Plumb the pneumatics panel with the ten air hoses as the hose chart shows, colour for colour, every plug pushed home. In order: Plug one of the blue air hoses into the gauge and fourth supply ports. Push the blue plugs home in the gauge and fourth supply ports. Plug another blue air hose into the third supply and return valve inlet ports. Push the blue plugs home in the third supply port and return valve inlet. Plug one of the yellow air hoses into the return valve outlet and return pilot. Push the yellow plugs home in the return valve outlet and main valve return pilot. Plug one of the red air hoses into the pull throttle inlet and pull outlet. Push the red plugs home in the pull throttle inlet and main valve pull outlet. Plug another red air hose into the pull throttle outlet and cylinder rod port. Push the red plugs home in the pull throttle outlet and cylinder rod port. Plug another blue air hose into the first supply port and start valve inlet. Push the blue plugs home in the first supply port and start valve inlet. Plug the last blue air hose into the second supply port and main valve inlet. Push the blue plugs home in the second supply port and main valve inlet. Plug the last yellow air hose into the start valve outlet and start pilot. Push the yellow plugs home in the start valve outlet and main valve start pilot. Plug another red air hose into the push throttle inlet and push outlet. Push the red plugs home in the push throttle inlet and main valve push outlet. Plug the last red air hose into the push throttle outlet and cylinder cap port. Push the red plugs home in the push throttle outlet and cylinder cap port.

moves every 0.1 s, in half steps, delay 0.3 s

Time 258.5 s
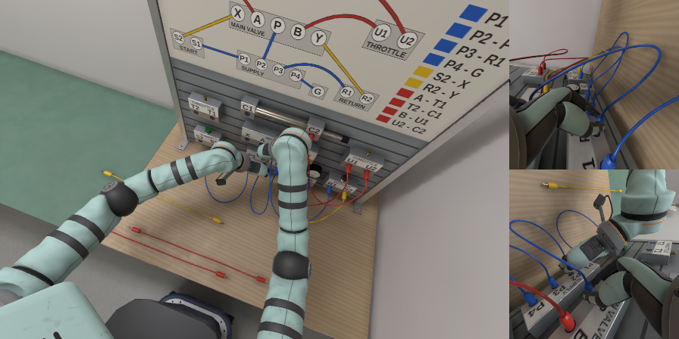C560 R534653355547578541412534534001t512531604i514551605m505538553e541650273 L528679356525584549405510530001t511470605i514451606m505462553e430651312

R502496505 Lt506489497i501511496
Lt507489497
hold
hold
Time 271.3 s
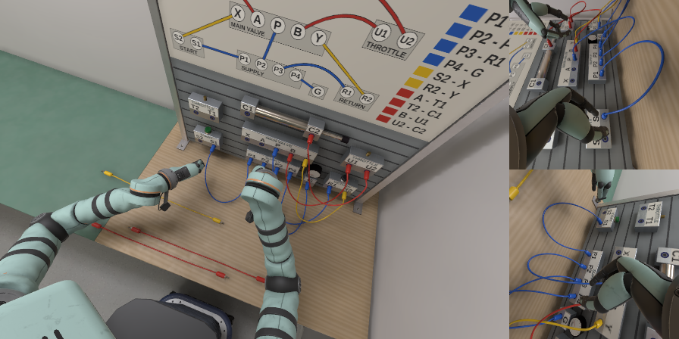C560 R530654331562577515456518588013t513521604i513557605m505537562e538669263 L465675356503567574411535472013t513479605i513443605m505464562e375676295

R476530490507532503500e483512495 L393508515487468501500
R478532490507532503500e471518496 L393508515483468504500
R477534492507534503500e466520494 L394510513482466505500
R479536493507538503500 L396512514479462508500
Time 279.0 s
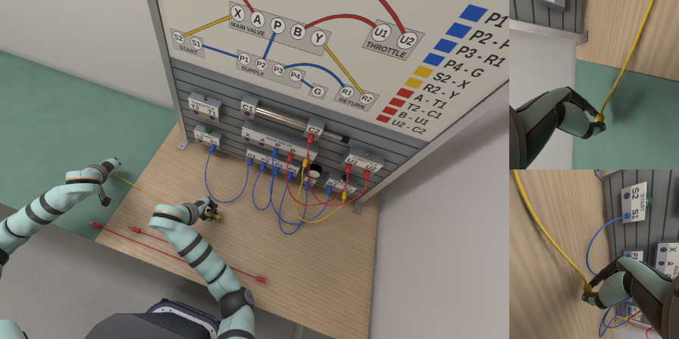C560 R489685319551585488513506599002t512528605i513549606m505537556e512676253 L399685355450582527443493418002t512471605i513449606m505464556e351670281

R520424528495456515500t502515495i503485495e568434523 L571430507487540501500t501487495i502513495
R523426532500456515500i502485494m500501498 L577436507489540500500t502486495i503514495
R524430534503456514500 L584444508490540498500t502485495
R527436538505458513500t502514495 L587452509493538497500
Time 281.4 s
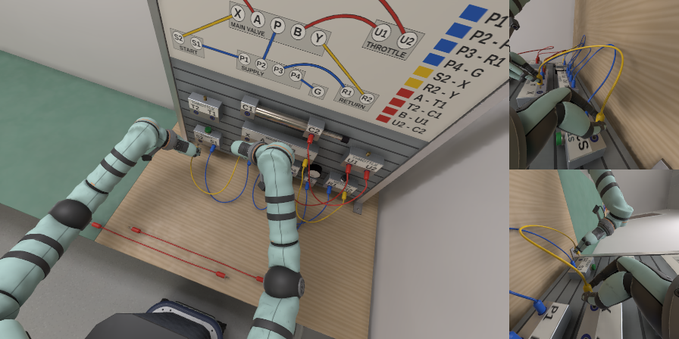C560 R509654359511582557406490533003t513528605i513550606m505537554e535649263 L468680373516582555406496533002t514471605i513449606m505463554e398662303

L498494495t499493498i501508498m500500501
hold
R497496497 L499496497
hold
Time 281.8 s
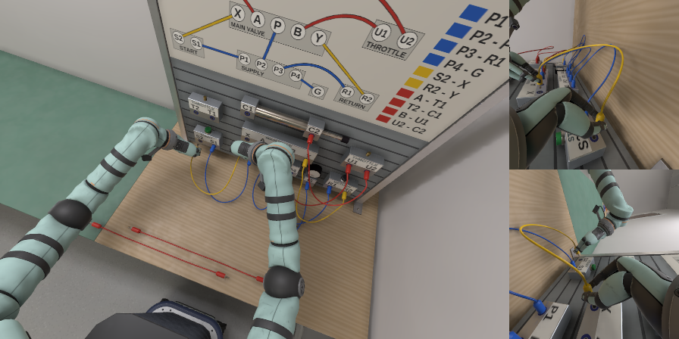C560 R509654359511582557406490533003t513528605i513550606m505537555e535649263 L468680373515582555406495533002t514470605i513449606m505463554e398662303

R500496496
hold
hold
hold
hold
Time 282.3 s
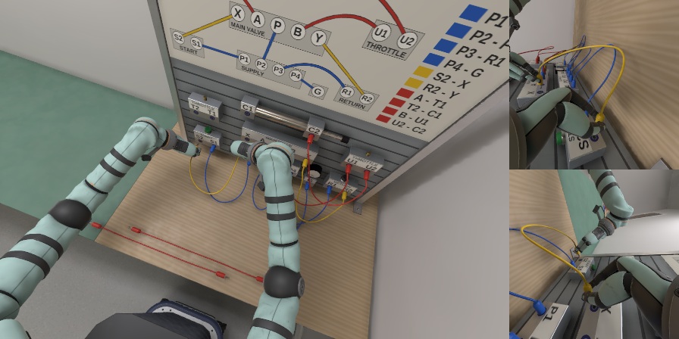C560 R509654359511582557406490533003t513528605i513550606m505537555e535649262 L468680373516582555406495533002t513471605i513449606m505463555e398662303

R505494504495490502500t500509497i501491497 L500494504499508502500t500491498i501509497
R507490509490482502500t501510497i502489497m500501499 L500492511497516501500t501490497i502511496m500500499
R505492509495488502500t501511496i502488496 L502494512497512501500
R504494506t501513495i502486495 L503496508m500500498
R504496506500500500500t501511496i502488496m500500499 L504494506
R503496503t501510497i502490497 L502494505
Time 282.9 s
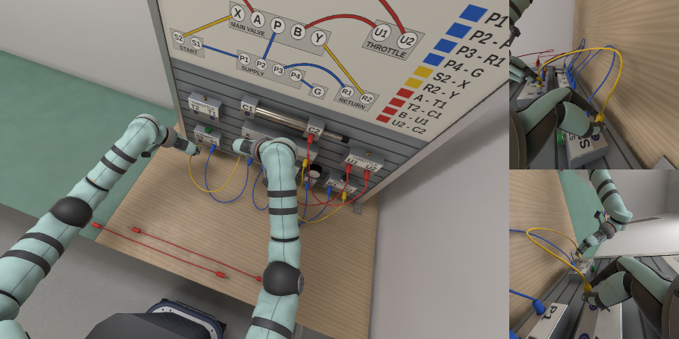C560 R510653360506584554404490526003t513529605i513550606m505538554e532643265 L468680375519583553408495540002t513471605i513450606m505463554e401657305

R501496503 L502496505
R501496503 L503496503
R502496501
Lt499488496
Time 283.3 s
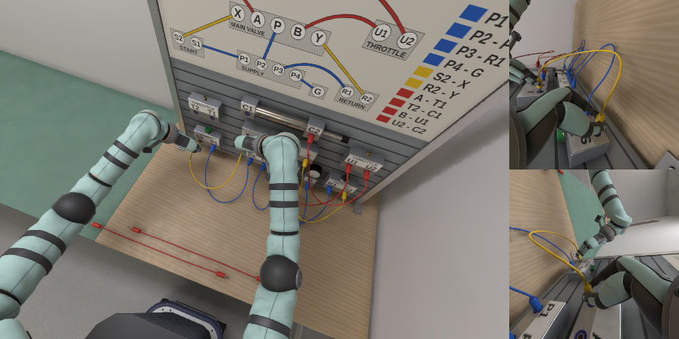C560 R511653363505584554404490525003t513529604i514550606m505538553e531640266 L469679378519583553409495541002t513471605i513450605m506463553e403655305

Rt500512496i502487495 Lt499489496i501510497
Rt500514495i502485494
Rt500517494i502483493 L500498500t500487495i502513495
R503498503t501519493i503481492 L500498504t500485494i503516494
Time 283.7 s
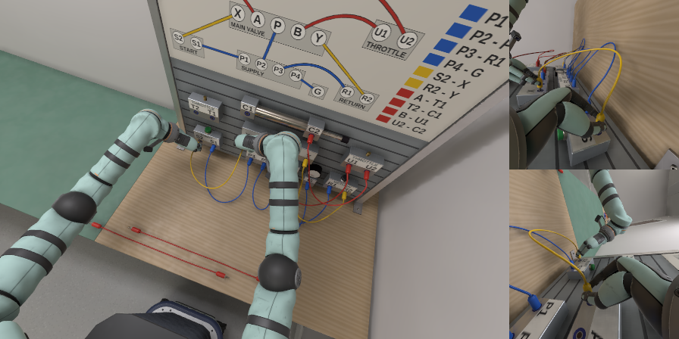C560 R511653363505584554404490526002t514529604i514550606m505538553e531639267 L469679378519583553409495540002t513471605i513450605m506463553e404655306

R505498509t501521491i504480491 L503496508t500483494i503518493
R507500509 L504498511t500481493i503519493
R505500509 L503500512t500480492i504521491
R505500504t500520492i504479491
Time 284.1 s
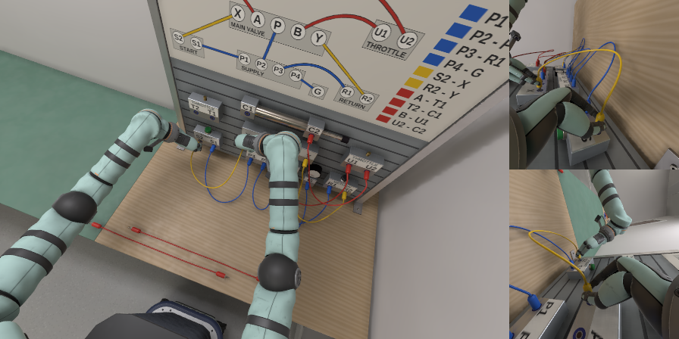C560 R511653364505584554404490525002t514529604i513549606m505538553e530637267 L469679378519583553409495541001t513470604i513450605m506463553e405654306

hold
hold
hold
hold
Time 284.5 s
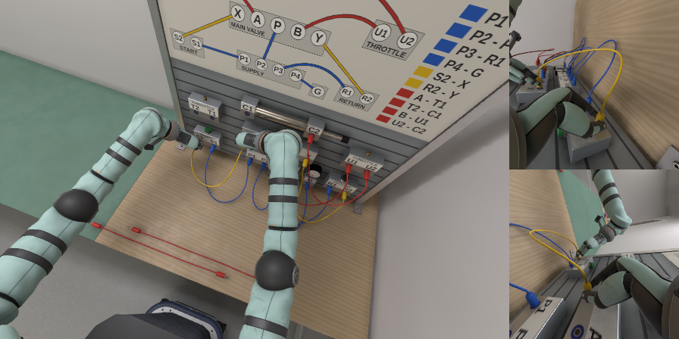C560 R511653365505584554404490525001t515530604i513550606m505538553e529635268 L469679379519583553409495541001t514469604i513449606m506463553e406652306

R503500499t498516494i503481492 L502498501t499483494i503518493
R500500496t499507498i501492498 L499498497t499493498i501508498
R496502483t501500500i499500500 L496500485t500501500i500499500
R490502472t500499500i497501500 L493502471i500499500
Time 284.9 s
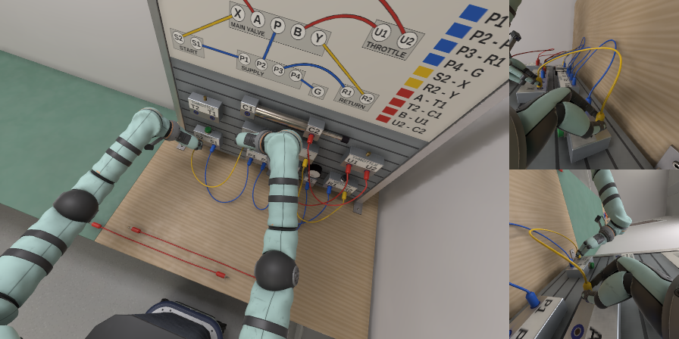C560 R511653365505584554404490525002t515530604i515550606m505538553e529636268 L470679379519583553409495541001t514470604i513450606m506463553e406652306

R487498468t501498500i499501500 L492498468t501501500i500499500
R490494472i499502499 L492494473t501501500i500498500
Rt500499500m500500501 Li500499500
Rt499499500m500498503 Lt500502500m500500503
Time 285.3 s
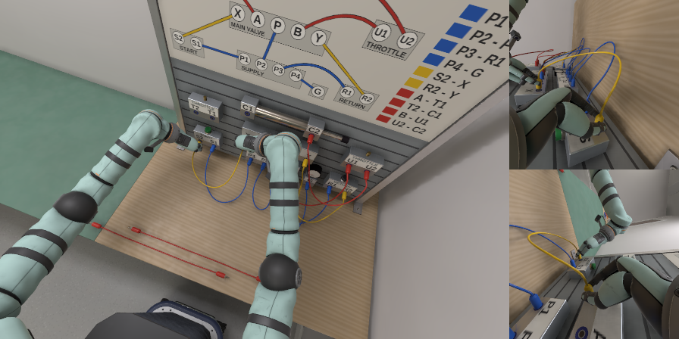C560 R510654362506584554404490526004t514528604i514552607m505538553e533643265 L469680376519583553409495540004t513472605i513448606m506463553e401658305

Rt498502500i500495500m500499509 Lt499497500i501505500m500501510
Rt498504500 Lt499494500i501507500
Rt499504500i501493499 Li500507500
Rt500504500i501493499 Lt500494500i501508499
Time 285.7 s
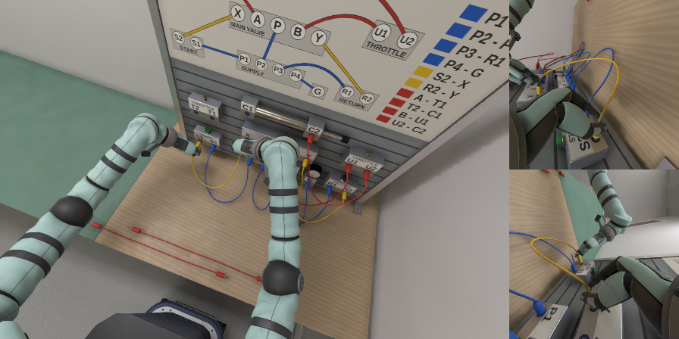C560 R510654359505584554404490526005t514527604i513553606m505536555e533644265 L468680374519583553409495540005t514473605i513447606m506463554e400659304

Rt500504500 Lt500495500i501507499
Rt500504500i500496500 Lt500493500i501508498
Rt500505500i501495499 Lt500492499
Rt500506500i501494499 Lt500491497i501509497
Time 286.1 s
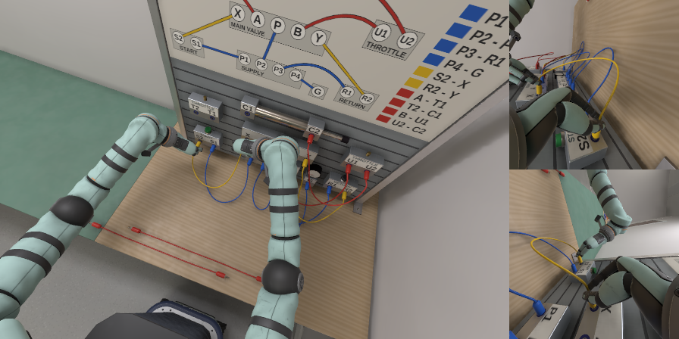C560 R510653359505584554404490526000t513531604i514546606m505537562e533644265 L468680374519583553409495540000t513468605i514454606m506464563e400659304

Rt500507499i501494498 Lt501483494i503517493m500500498
Rt500509497i501491497 Lt501482494i503518493m500500497
Rt502520492i504481492m500500498
Rt503529486i505473486m500500497 Lm500500497
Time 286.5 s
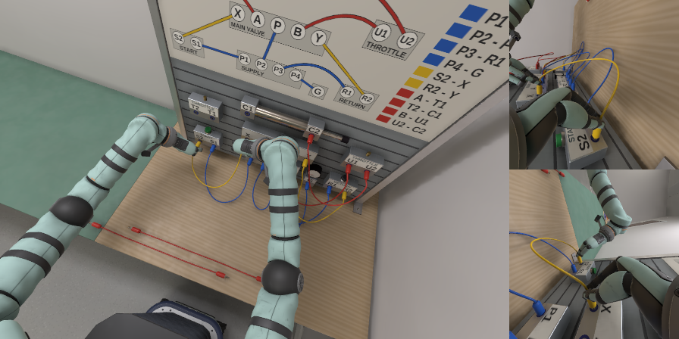C560 R509653359505584554404490526000t513532606i514545606m505537562e533644265 L468680374519583553409495540000t513466606i514455606m506464563e400659304

Rt503531485i506471484 Li502517493m500500497
Rm500500497 Lt501482493i502518492
Lm500500497
Rm500500497 Lt502481493
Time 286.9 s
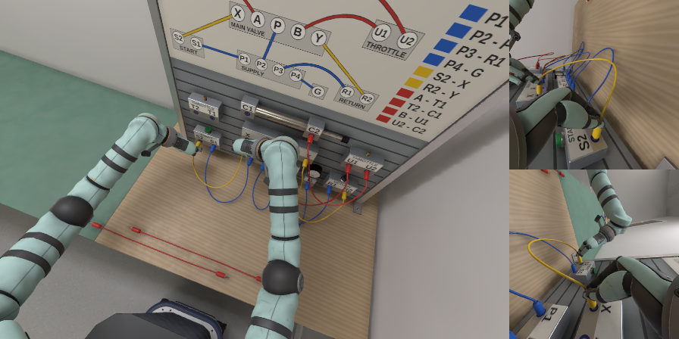C560 R510653359505584554404490526000t513533605i514544606m505537559e533644265 L468680374519583553409495540000t513465606i514456606m506463558e400659304

Li504519492m500500497
R502498501m500500497 L500496500t502480492i504520491
R503498503 L503496503m500499498
R505498509t503530485m500500498 L505498509t502478491i504521490
R507500514m500501498 L504500515t503475489i505524488m500499499
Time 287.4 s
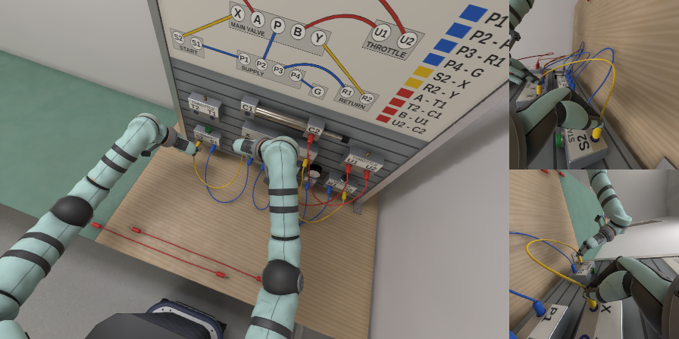C560 R510653360505584554404490526000t513533605i514544606m505537556e533644265 L468680374519583553409495540000t512465606i514456606m506463554e400659304

R508502517 L505500518t503473488i506527486
R509504519 L507502520t503471486i506529484
R511506520t502528487i505474486 L508504521t503469485i506530483
R511506520t501526487 L508504521
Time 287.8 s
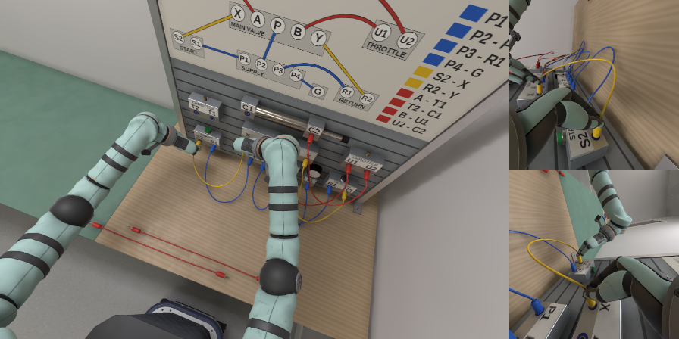C560 R510653361505584554404490525000t514533605i514544606m505538553e531641266 L468679375519583553409495540000t513464605i514456606m506462553e402656305

Rt501528486 L506502516
Ri505474486
Rt501530485i505474485 Lt501471485
R510506513t501531485i505473484
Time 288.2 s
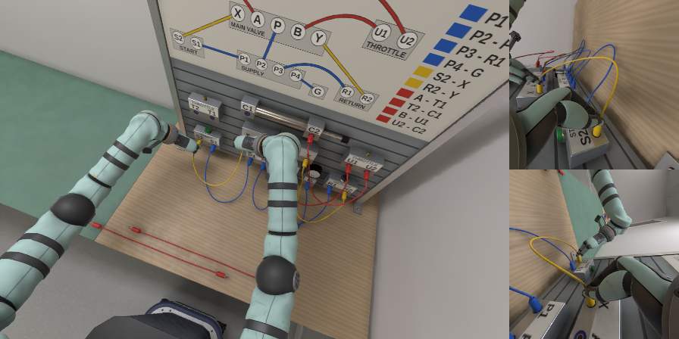C560 R510653362505584554404490525000t515534605i515542605m505538553e530638267 L469679377519583553409495540000t515463605i514456606m506462553e405655305

Rt501532485
hold
L505504513t501472486
R507508505t500522490i503482490m500499502 L503504508t500481491i504521489m500501502
R503506499t498502497i500500498m500500505 L500504500t498500497i500503497m500500505
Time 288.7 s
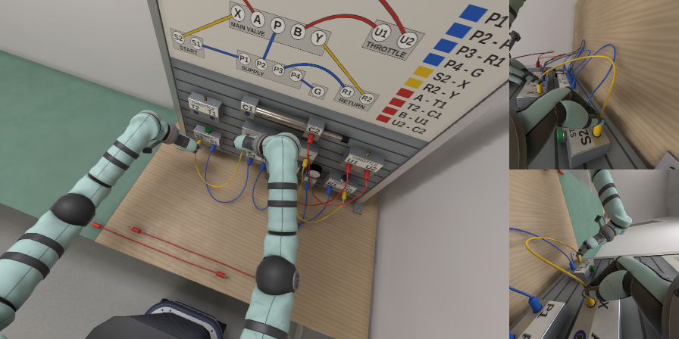C560 R510653362505584554404490525000t515534606i515542605m505538553e530638267 L469679377519583553409495541000t515463605i514456606m506462553e405654306

R503504499t498489499i498513500m500498507 L501502498t498514499i499489499m500501508
R503498497t497487499i498515500m500499507 L499496497t498516499i499487499
R502486490t497486499i498516500m500500502 L496484489t497518500i499486500
R498474480t499493500i499509500m500500502 L493472482t497513500i499494500m500500502
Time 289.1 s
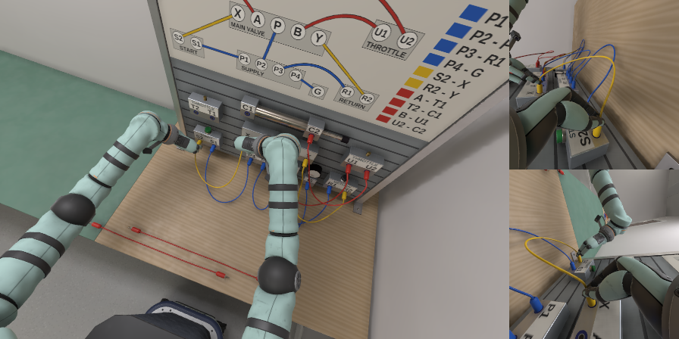C560 R510653362505584554404490525000t515533605i514545604m505537557e531641266 L469680376519583553409495540000t515464604i514453605m506463558e403656305

R497472472501508498500t500498500i500502500m500500502 L490470474503492499500t499504501i500499501
R497480471502518496500i500498501 L487478470504482500500t500499501
R500488461501530492500t500501500 L482480462504470502500
R504494450501540492500i500498500 L474482454504460502500t500498500
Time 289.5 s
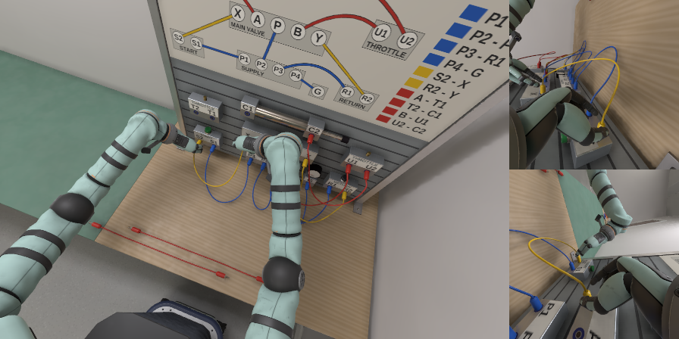C560 R511650359507584554404490528015t513520604i513560605m505536561e534643265 L467676374517582554408495538016t513481604i513442605m506464562e399658305

R511506439501546492500 L467488445504456500500e456540475
R517518431501546492500e529548463 L461496439505456498500t500499500e459544469
R523530423503546493500e525554458 L454502439505454498500e461542468
R524540419502546494500 L452508436504454500500e467540466
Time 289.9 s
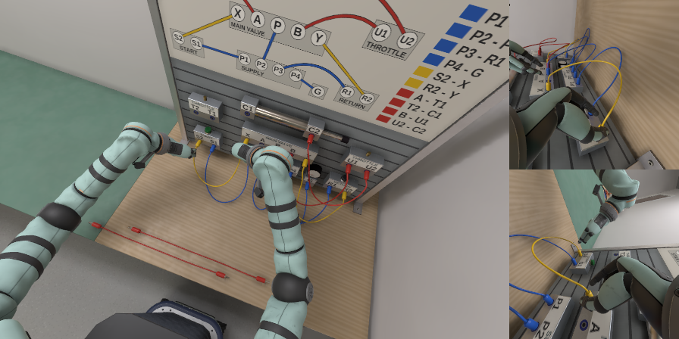C560 R512650349528582550416496554013t513521604i513557605m506536562e542652258 L461673364501580560401493510014t513479605i513442606m506463562e388666300

R527544418502544496500 L453512436503458499500e474540465
R528546416501542498500 L455514437503460499500
R528548416499540497500 L458514436503460499500
R526546415499540497500 L460514437501460498500
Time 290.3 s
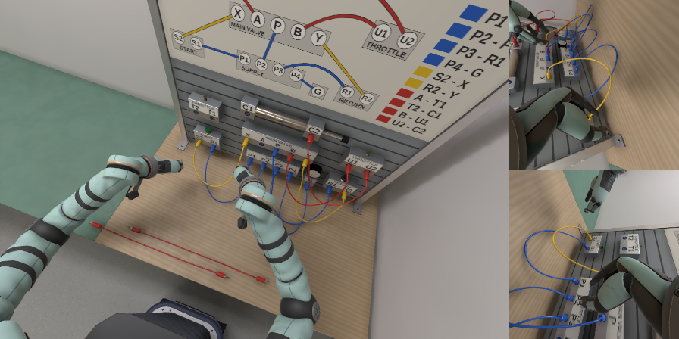C560 R518658331546579539439496579013t513521604i513557605m506536562e547664247 L450675350482578560403496477013t513478605i513442606m506463562e380675292

R524546414498540499500 L462514438499460497500
R522546414497538501500 L466514437499460497500
R519544415497540501500 L469514436499460497500
R518542414497542501500 L470514437499458497500
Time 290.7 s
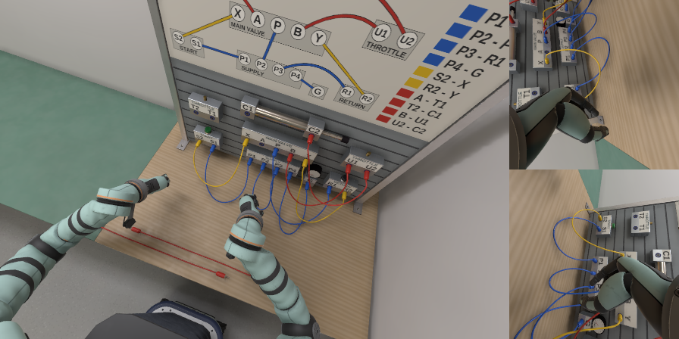C560 R524668311556579525465495594013t513521604i513557605m506536562e549676236 L441678336467578553414499449013t513478605i513442606m506463562e378684283

R515542415497544501500 L472514440499454497500
R513542420495546502500 L476516444499452497500
R509542434494546504500 L483522453496452498500
R507538449495544502500e412544466 L488524462496454498500
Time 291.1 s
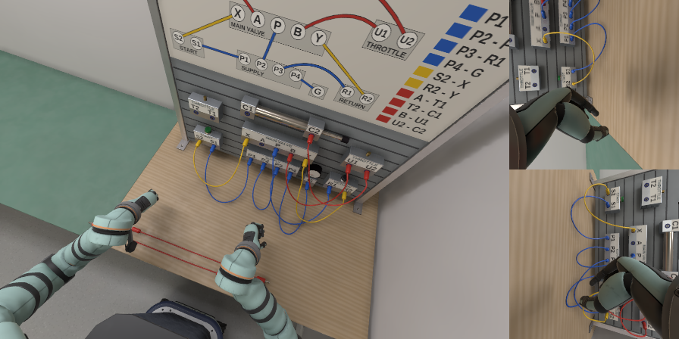C560 R528678292559580507496495600013t513521604i513557605m506536562e541689223 L434682322456580540435502424013t513478605i513442606m506463562e387695270

R504530467495536502500 L493520475498464499500
R500520485496526500500 L496516489497476501500
R498510495 L500508496497488501500
R499504497498504499500
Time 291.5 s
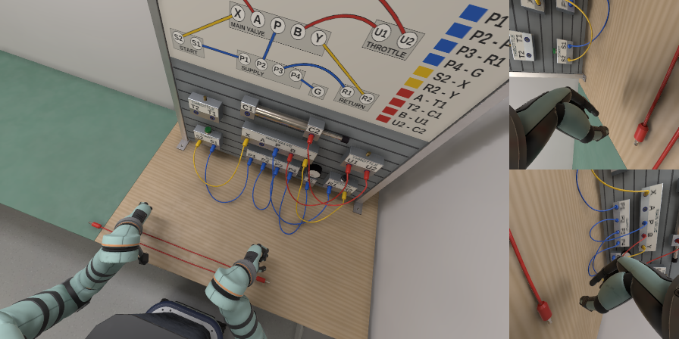C560 R530687280555582487527498596013t513521604i513557605m506536562e524699215 L430687314447582523463502407013t513478605i513442606m506463562e398701257

hold
hold
hold
hold
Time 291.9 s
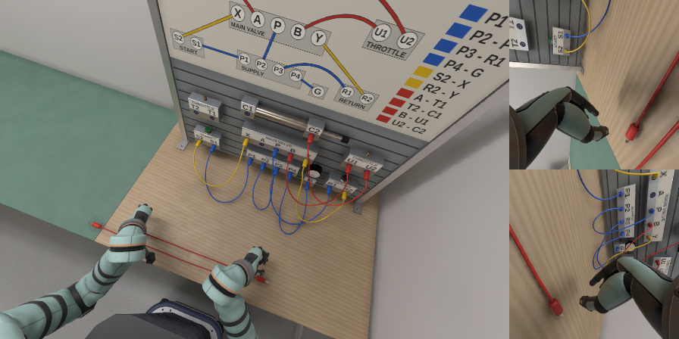C560 R530688279554582482533499594013t513521604i513557605m506536562e521700215 L430688313446582519468501405013t513478605i513442606m506463562e400701256

hold
R500498500 L500498500
hold
L498498499
R498496499
hold
R498500495 L500500496
R495510481 L496510483
